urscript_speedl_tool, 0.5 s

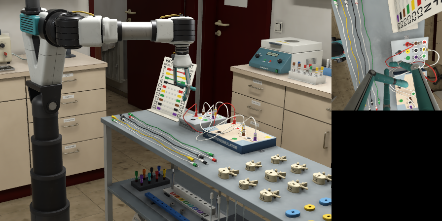R 86 604 2242, 4 100 5, 100 -4 -5, 40, tips 0 53 154, 12 7 199, -11 6 200. Base. Camera 763, 0 28 96, 100 -2 0

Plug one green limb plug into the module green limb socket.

speedl(in_tool([0.148, -0.221, 0.064, 0.49, 0.15, 0.84]), a=5)
rq_move(196)
set_thumb([0.000, 0.000, 0.000])
set_index([0.000, 0.000, 0.000])
set_middle([0.000, 0.000, 0.000])
set_base([0.000, 0.000, 0.000])
